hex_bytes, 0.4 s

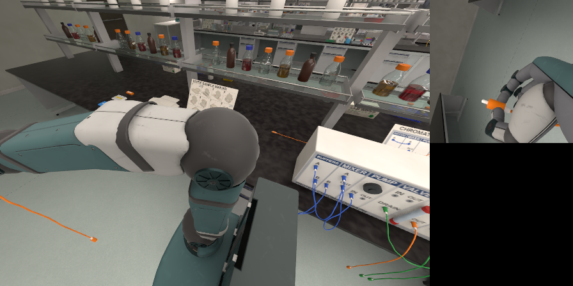R -578 229 170, -91 -5 -41, -37 56 74, 1, tips 18 34 106, 20 56 108, 6 45 63. Base. Head -66 46. Camera 1559, 0 72 70, 100 0 0

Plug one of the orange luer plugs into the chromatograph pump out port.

800800800800800800FE98008008008008008008008008007E28007FA800800
